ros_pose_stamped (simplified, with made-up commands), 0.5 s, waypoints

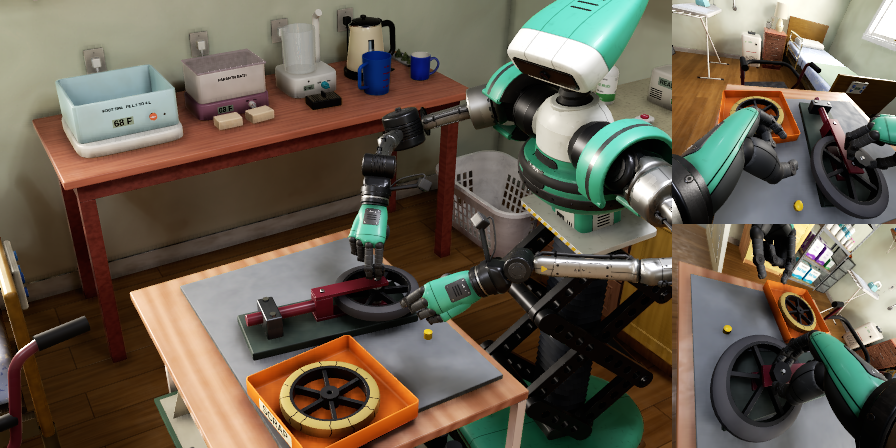R 524 39 123, 0 1 -100, 53 85 1, 28, tips 14 26 124, 23 68 125, 6 68 125, -10 43 56, -22 42 51. L 512 222 165, 20 -71 -67, -96 -28 0, 24, tips 15 -20 124, 16 -74 125, 7 -44 74, -10 -40 66, -22 -39 60. Base. Camera 1032 1345 1053, -26 -82 -50, -95 32 -2
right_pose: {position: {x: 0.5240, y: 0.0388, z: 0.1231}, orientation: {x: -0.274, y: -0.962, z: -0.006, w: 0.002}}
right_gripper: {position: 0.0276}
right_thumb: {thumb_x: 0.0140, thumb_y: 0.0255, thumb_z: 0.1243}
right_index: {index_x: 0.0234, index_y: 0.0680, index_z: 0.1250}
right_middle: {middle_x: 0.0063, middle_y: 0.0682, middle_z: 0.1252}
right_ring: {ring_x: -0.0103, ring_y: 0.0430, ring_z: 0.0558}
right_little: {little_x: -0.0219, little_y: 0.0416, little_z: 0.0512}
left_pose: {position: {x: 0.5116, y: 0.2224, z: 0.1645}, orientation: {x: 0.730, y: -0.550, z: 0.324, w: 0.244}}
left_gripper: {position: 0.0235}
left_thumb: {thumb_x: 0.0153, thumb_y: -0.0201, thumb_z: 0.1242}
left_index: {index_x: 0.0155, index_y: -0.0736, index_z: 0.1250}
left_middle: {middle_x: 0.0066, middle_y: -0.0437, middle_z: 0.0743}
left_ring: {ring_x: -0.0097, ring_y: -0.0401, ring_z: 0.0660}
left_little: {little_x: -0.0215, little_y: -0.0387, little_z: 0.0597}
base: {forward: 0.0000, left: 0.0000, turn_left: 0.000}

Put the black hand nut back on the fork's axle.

right_pose: {position: {x: 0.5244, y: 0.0380, z: 0.1172}, orientation: {x: -0.541, y: -0.841, z: -0.003, w: 0.001}}
right_gripper: {position: 0.0127}
right_thumb: {thumb_x: 0.0170, thumb_y: 0.0465, thumb_z: 0.1183}
right_index: {index_x: 0.0225, index_y: 0.0580, index_z: 0.1226}
right_middle: {middle_x: 0.0066, middle_y: 0.0575, middle_z: 0.1220}
right_ring: {ring_x: -0.0106, ring_y: 0.0434, ring_z: 0.0556}
right_little: {little_x: -0.0215, little_y: 0.0416, little_z: 0.0511}
left_pose: {position: {x: 0.5122, y: 0.2221, z: 0.1641}, orientation: {x: 0.734, y: -0.549, z: 0.320, w: 0.240}}
left_gripper: {position: 0.0236}
left_thumb: {thumb_x: 0.0154, thumb_y: -0.0199, thumb_z: 0.1242}
left_middle: {middle_x: 0.0066, middle_y: -0.0437, middle_z: 0.0744}
left_ring: {ring_x: -0.0098, ring_y: -0.0392, ring_z: 0.0655}
left_little: {little_x: -0.0214, little_y: -0.0387, little_z: 0.0598}
base: {forward: -0.0003, left: 0.0000, turn_left: 0.000}
